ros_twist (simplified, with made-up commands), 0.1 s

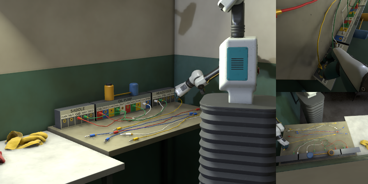R 408 -666 874, 36 -69 -63, 71 64 -30, 2, tips 15 35 124, 15 60 126, 7 44 66, -10 42 59, -22 41 54. Base. Camera -96 1880 1442, 29 -94 -20, -95 -30 -1

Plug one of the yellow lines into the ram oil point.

twist: {linear: {x: 0.009, y: -0.036, z: -0.002}, angular: {x: -0.06, y: 0.06, z: 0.35}}
gripper: {position: 0.000}
thumb: {thumb_x: 0.000, thumb_y: 0.000, thumb_z: 0.000}
index: {index_x: 0.000, index_y: 0.000, index_z: 0.000}
middle: {middle_x: 0.000, middle_y: 0.000, middle_z: 0.000}
ring: {ring_x: 0.000, ring_y: 0.000, ring_z: 0.000}
little: {little_x: 0.000, little_y: 0.000, little_z: 0.000}
cmd_vel: {linear: {x: 0.000, y: 0.000}, angular: {z: 0.00}}
